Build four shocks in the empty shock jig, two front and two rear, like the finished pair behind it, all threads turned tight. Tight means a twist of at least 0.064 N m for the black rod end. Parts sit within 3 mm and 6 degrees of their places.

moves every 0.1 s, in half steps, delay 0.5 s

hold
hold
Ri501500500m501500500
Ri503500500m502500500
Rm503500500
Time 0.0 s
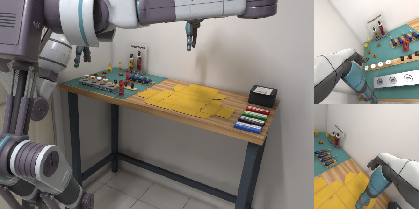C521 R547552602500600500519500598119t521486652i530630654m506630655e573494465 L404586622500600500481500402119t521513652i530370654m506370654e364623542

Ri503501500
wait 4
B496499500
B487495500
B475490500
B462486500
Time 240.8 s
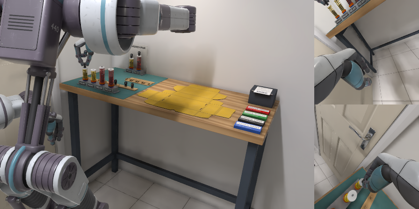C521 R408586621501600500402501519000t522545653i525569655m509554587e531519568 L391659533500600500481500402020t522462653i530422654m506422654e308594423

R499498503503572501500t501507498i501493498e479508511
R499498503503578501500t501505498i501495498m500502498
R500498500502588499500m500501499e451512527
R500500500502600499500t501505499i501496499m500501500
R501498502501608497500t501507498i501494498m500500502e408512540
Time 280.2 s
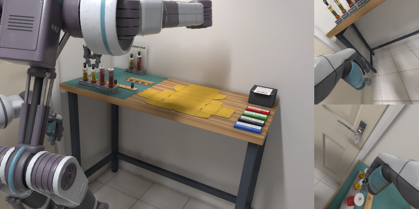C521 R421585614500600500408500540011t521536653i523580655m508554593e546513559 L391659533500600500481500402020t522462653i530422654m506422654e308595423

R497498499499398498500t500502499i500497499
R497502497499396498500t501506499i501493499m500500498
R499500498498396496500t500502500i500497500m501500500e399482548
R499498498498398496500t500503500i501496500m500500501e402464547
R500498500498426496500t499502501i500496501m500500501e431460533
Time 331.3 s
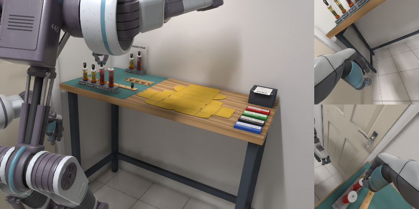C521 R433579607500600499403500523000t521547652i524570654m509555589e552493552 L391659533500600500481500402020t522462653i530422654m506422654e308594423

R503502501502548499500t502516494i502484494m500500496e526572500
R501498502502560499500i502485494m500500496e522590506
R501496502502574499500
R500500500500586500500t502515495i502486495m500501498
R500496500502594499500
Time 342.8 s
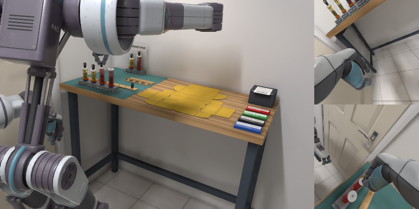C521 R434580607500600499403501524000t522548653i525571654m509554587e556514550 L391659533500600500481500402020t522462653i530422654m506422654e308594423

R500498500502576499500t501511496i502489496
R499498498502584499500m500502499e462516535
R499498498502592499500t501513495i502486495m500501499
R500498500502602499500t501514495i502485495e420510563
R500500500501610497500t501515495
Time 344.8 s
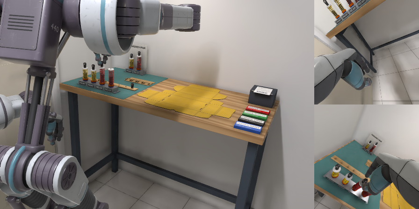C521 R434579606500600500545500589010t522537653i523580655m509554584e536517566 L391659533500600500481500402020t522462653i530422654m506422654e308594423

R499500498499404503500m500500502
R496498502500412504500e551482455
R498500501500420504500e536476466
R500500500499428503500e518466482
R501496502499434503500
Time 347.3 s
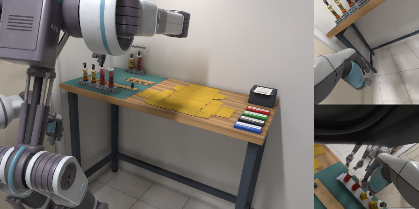C521 R433580606499600500473499404002t521541653i524573655m508554593e525525571 L391659533500600500481500402020t522462653i530422654m506422654e308595423

R500498500502594504500t502515495i503485494m500500496
R500498500502582504500t502517495i503484494e555468456
R502498499502574504500t502517494m500500496
R502498499503572503500m501500496
R499498498503570503500t501515495i502485494
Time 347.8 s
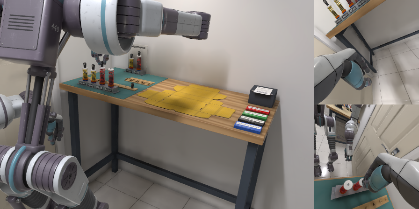C521 R433580607502600499406501465000t521546652i525569654m508554589e545524559 L391659533500600500481500402020t522462653i530422654m506422654e308594423

R499498498501568502500t501513496i502486495m500500496e514490486
R499498498500566500500m500500496
R500500500502570499500t501512496i502487495
R500500500503574501500m500501498
R500498500503578501500t502511497i502488496
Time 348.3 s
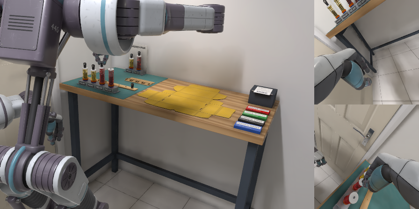C521 R434580607501600500406501535000t522546652i525569654m509555583e558516549 L391659533500600500481500402020t522462653i530422654m506422654e308595423

R500498500502584499500e462512535
R499498498502592499500
R499498498502602499500t501511496e420510563
R499498498501610497500t501509497i501490497
R499496498503590497500t500504499i500495499e413512562
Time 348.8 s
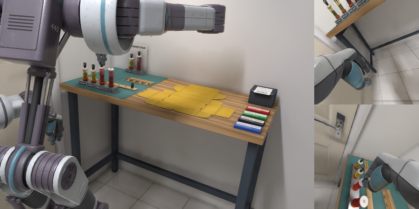C521 R434580607500600499445501584000t521546653i525569654m509555579e558516548 L391659533500600500481500402020t522462653i530422654m506422654e308594423

R497498499502552495500t500500501i501500500
R500498500500524496500t500499500i500501500
hold
Rt501500499i500501499
Rt501499499i500501499
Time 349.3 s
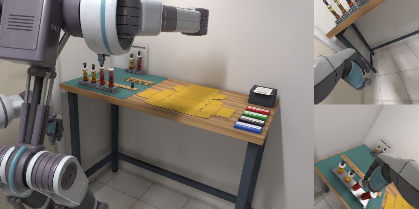C521 R434580606498600499529501596000t522546653i525569655m509556579e544520560 L391659533500600500481500402020t522462653i530422654m506422654e308594423

Rt501495500i500506500m500500501
Rt500491500i498509500m500499506
Rt500493500m500499505
Rt500497500i499504500m500499510
hold
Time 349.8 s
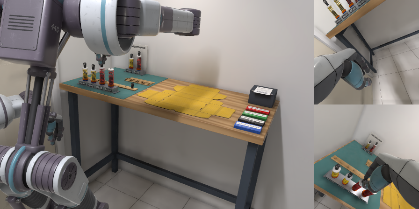C521 R435580606500600500545500589000t521543653i525571655m509556579e536522566 L391659533500600500481500402020t522462653i530422654m506422654e308595423

R500500500500490500500m500500506
R498500501500454500500
R498500501500418500500m500500503e574480450
R502500499499400503500
R502498499499398503500e585484433
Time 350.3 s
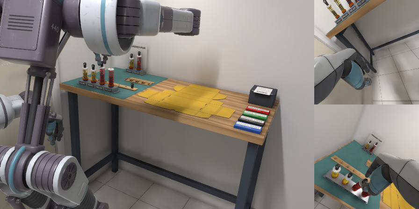C521 R434580606500600500545500589011t522536653i523580655m509554587e536522566 L391659533500600500481500402020t522462653i530422654m506422654e308595423

R500502500499404503500
R498498501500410504500e552482453
R498500501500418504500e536466468
R498498501500426504500
R498500501499432503500
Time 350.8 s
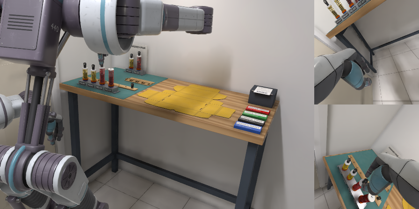C521 R434580607501600499488501599011t522536653i523580655m509554592e548518557 L391659533500600500481500402020t522462653i530422654m506422654e308594423

R499498503499434503500
R499500503499434503500e495504504
R498500501497434503500e487532512
R496500502498432501500e477580518
R497502499498424501500e464610523
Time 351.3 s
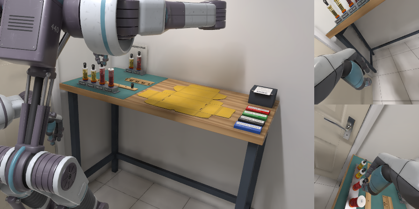C521 R434580606501600500423501564011t522536653i523580655m509554593e559512548 L391659533500600500481500402020t522462653i530422654m506422654e308595422

R498500501498416501500
R497500499497406499500
R495500498497400499500i500499500
R496500500497396499500t500501500e411506563
R497500499499396498500t500506499i501494499m500500498
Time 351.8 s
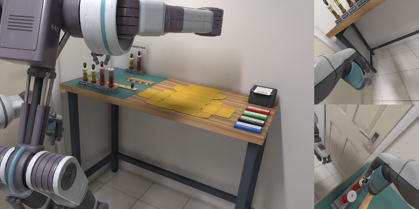C521 R433580607500600501400500508011t522536653i523580655m509554593e557519550 L391659533500600500481500402020t522462653i530422654m506422654e308595422

R499498498498396496500t500502500i500498500m499500500e407488558
R499498498498404496500t499503500i500496500
R500498500498438496500i500498501m500500501
R500500500500482496500t499502501i500496501
R502502499501542497500t500503500i500496500e529498486
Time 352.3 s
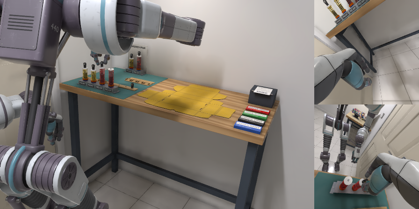C521 R433580607498600501430499429010t522537653i524580655m509554593e540531562 L391659533500600500481500402020t522462653i530422654m506422654e308595422

R500500500499588498500t500504501i500495500
R503500501500610500500t500505500e593508447
R502502499501614502500t501506498i501492498m500500499
R500498500501608502500t502512496i502486495m500500496e594496435
R500498500502602504500
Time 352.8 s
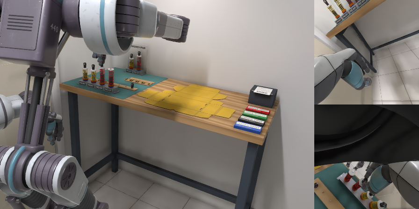C521 R433580606500600500473500404003t521541653i524574655m509554593e524530571 L391659533500600500481500402020t522462653i530422654m506422654e308595423

R500498500502594504500i502489496m500500496e572478444
R502500499502584504500t501512496i502488496m500500496e559460454
R502498499502578504500m500500496
R500496500503574503500m500500496e533462471
R499500498503570501500m500500496e523458482
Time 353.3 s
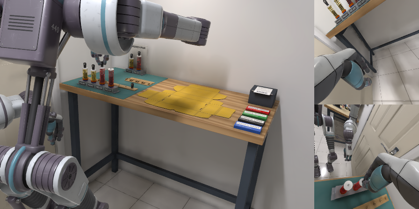C521 R433580607502600500406501466000t522544653i524569655m509554590e545530558 L391659533500600500481500402020t522462653i530422654m506422654e308595423

R499498498503568501500m500500496e513462490
R501498497501568502500
R502498499501572502500t500510497i502489496m500501497
R503498501503576501500e485510515
R500498500502580499500m500501498
